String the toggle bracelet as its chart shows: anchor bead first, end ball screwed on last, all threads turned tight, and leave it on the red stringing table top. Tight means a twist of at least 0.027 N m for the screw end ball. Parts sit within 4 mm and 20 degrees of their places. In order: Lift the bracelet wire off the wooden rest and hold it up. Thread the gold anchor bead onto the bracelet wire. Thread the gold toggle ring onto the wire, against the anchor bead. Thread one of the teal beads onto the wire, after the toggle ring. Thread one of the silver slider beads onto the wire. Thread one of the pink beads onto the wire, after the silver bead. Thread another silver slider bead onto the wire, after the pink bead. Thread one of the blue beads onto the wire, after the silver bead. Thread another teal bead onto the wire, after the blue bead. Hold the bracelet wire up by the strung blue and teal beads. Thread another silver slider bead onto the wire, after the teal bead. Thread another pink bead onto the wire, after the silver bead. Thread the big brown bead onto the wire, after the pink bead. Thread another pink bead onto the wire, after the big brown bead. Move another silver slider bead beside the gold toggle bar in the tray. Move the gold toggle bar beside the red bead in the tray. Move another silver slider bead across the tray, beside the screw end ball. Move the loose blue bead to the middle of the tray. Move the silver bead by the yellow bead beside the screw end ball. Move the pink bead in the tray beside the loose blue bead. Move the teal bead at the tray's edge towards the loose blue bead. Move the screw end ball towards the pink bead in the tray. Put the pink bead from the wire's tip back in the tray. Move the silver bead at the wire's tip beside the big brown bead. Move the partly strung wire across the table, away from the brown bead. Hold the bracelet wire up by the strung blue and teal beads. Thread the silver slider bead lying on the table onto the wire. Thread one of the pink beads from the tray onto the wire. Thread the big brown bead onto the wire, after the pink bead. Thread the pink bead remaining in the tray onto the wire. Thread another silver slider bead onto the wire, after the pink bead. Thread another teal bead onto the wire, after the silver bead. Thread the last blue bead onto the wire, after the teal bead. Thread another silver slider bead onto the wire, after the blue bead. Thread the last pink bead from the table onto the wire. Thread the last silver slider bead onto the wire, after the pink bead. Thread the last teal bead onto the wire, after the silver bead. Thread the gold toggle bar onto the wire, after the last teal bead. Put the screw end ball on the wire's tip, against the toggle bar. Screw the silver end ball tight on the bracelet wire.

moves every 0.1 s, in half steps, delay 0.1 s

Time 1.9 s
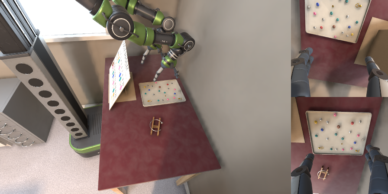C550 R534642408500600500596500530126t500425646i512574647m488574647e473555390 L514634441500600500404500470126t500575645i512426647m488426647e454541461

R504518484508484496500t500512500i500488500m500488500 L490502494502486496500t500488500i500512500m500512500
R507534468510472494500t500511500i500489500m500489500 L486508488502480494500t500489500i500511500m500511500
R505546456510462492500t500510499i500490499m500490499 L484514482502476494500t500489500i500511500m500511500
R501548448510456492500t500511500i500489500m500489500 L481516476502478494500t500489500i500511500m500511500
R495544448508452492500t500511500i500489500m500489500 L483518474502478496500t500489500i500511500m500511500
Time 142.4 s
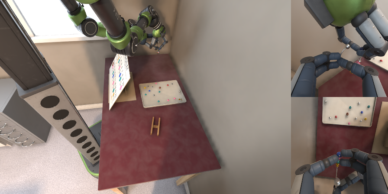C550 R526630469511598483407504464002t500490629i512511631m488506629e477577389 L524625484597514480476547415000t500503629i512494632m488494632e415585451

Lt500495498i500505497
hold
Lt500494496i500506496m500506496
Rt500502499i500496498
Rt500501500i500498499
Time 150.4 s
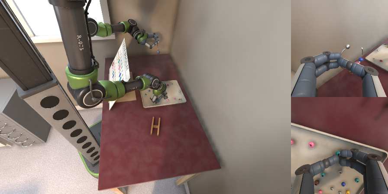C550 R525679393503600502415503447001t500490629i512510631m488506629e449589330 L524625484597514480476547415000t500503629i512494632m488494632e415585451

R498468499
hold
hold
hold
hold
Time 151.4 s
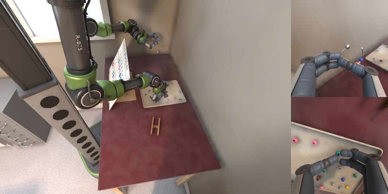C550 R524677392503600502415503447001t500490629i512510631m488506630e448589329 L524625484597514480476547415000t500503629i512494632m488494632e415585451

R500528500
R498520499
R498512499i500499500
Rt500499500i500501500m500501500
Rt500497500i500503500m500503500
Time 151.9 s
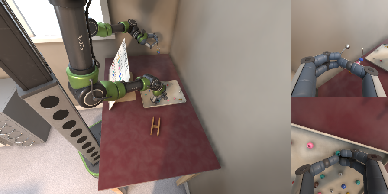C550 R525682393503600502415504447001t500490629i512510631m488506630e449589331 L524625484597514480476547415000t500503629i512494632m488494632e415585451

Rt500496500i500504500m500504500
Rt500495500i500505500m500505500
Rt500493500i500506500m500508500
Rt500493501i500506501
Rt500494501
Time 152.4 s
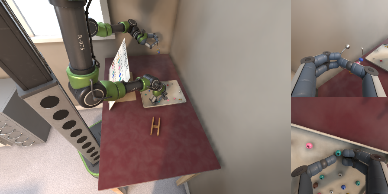C550 R525682393503600502415504447014t500483629i512516630m488513630e450589331 L524625484597514480476547415000t500503629i512494632m488494632e415585451

Rt500498501i500504501m500503501
R498498499i500503500
R498492499t500501500i500501500
R498482499t500502499i500498499m500499499
R501468498t500503498i500496499m500497499
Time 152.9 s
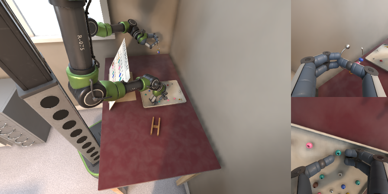C550 R525682393503600502415504447021t500480629i512520631m488517631e449589331 L524625484597514480476547415000t500503629i512494632m488494632e415585451

R499458497i500496499
R499464497t500500501i500499501m500501501
Ri500500501m500502501
hold
R500496500
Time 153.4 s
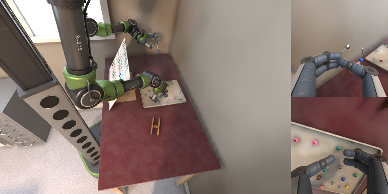C550 R525676392503600502415504447018t500482629i512517631m488516631e448589329 L524625484597514480476547415000t500503629i512494632m488494632e415585451

hold
hold
R503512497
R506524496
R506532496
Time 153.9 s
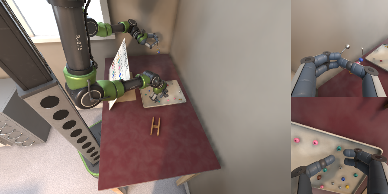C550 R525676392503600502415503447018t500482630i512517631m488517631e448589329 L524625484597514480476547415000t500503629i512494632m488494632e415585451

R505532498
R503526499
R501520498
hold
hold
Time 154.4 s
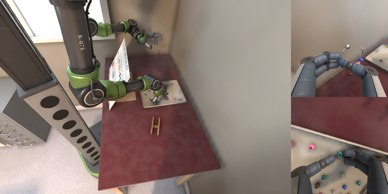C550 R526682392503600502415503447018t500482630i512517631m488517631e450589331 L524625484597514480476547415000t500503629i512494632m488494632e415585451

hold
Rt500504500i500495500m500496500
Rt500505500m500495500
Ri500495500m500495500
Rt500505500i500495500m500495500
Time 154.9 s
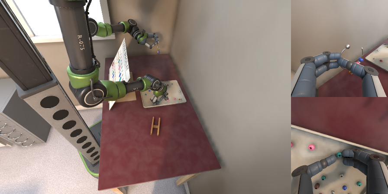C550 R526682392503600502415504447011t500485629i512513631m488513631e450589332 L524625484597514480476547415000t500503629i512494632m488494632e415585451

Rt500505500i500495500m500495500
Rt500499500i500499500m500495500
Rm500495500
Rt500501499i500498499m500500499
Rt500505499i500497499m500499499
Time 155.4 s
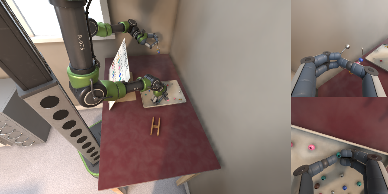C550 R526682392503600502415504447005t500487629i512511631m488507631e450589332 L524625484597514480476547415000t500503629i512494632m488494632e415585451

hold
Rm500499499
Ri500496498
hold
R496496499
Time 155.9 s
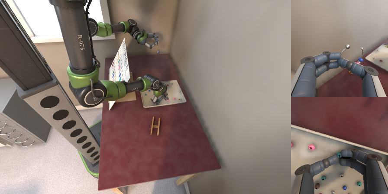C550 R526682392503600502415504447002t500489629i512511631m488506629e450589332 L524625484597514480476547415000t500503629i512494632m488494632e415585451

R496490499
R496480499
R498472499
R499464497
R499462497
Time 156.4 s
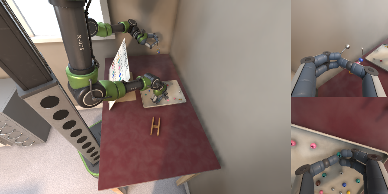C550 R526679392503600502415504447002t500489629i512511631m488506629e449589331 L524625484597514480476547415000t500503629i512494632m488494632e415585451

R501468498
R500480500
hold
R498498499499500502500
hold
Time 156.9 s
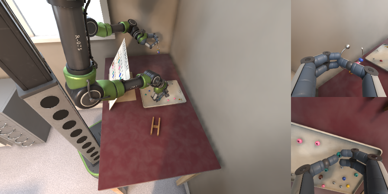C550 R526675392503600502415504447002t500489629i512511631m488506629e447589330 L524625484597514480476547415000t500503629i512494632m488494632e415585451

hold
hold
R499482515
R497464535500502500500
R497444565499502502500
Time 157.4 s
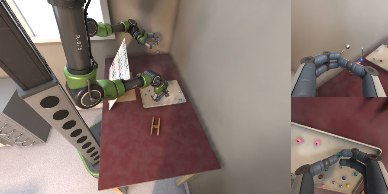C550 R526674393502600502415503447002t500489629i512511631m488506629e448589330 L524625484597514480476547415000t500503629i512494632m488494632e415585451

R497430588
R497422606499504502500
R496416612497504501500
R496414614
R498410613497504501500
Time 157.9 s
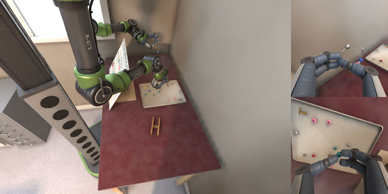C550 R525661410502600500414502448002t500489629i512511631m488506629e455590333 L524625484597514480476547415000t500503629i512494632m488494632e415585451

R499408611497502501500
R499406611496504499500
R500406609496502499500
R500406609494504498500
R500406609494504498500
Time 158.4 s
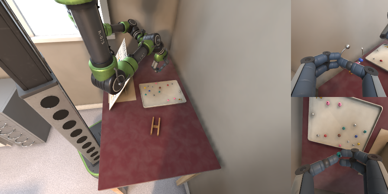C550 R526644431502600498413501450002t500489629i512511631m488506629e465590347 L524625484597514480476547415000t500503629i512494632m488494632e415585451

R499408611494504498500
R498410613493504497500
R498414614491504496500
R494420619489504496500
R489432620488504493500
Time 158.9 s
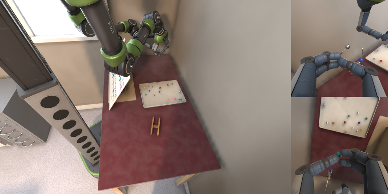C550 R526627453504600493412500453002t500489629i512511631m488506629e474586368 L524625484597514480476547415000t500503629i512494632m488494632e415585451

R489454603486506491500
R490476577486506491500
R492490544490504492500
R495496519493502495500
hold
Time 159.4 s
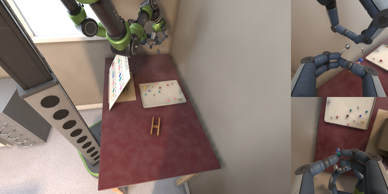C550 R524620470509598484411501455002t500489629i512511631m488506629e477577388 L524625484597514480476547415000t500503629i512494632m488494632e415585451

hold
hold
hold
hold
R503512497
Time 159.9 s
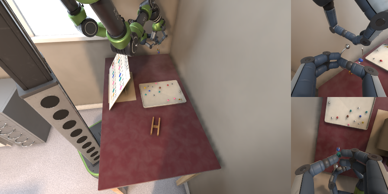C550 R524620470509598483410501455002t500489629i512511631m488506629e477576390 L524625484597514480476547415000t500503629i512494632m488494632e415585451

R505524493
R505532491
R504532491
R503524493
R500516494
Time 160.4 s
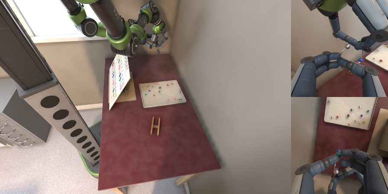C550 R525624470509598483410501455002t500489629i512511631m488506629e477577389 L524625484597514480476547415000t500503629i512494632m488494632e415585451

R500512496
R500510496
R500510496
R500510496
R500508496
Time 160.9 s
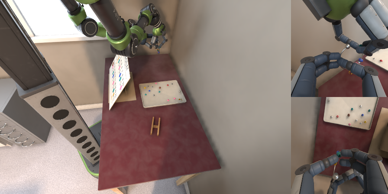C550 R525627469509598483411501455002t500489629i512511631m488506629e477577388 L524625484597514480476547415000t500503629i512494632m488494632e415585451

R501508496
R501508496
R501508496
R500506496
hold
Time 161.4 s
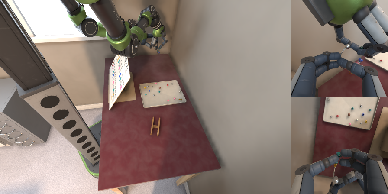C550 R526629469509598483410501455002t500489629i512511631m488506629e477577388 L524625484597514480476547415000t500503629i512494632m488494632e415585451

Lt500495497
hold
hold
hold
hold
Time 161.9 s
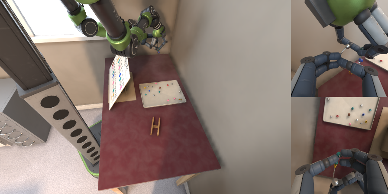C550 R525630469509598483410501455002t500489629i512511631m488506629e477577388 L524625484597514480476547415000t500503629i512494632m488493632e415585451

R500498496
hold
hold
hold
hold
